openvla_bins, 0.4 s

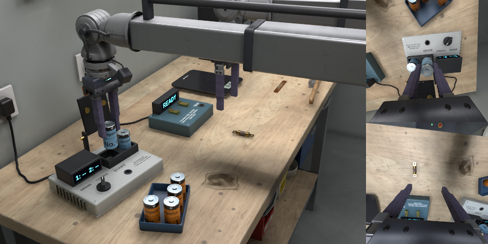R 116 -62 1077, 4 88 47, -49 43 -76, 80. L -171 15 955, 4 88 47, -62 39 -68, 32. Camera 597, -3 -88 -47

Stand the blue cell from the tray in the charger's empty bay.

128 128 128 128 128 128 255 124 127 130 128 128 128 90
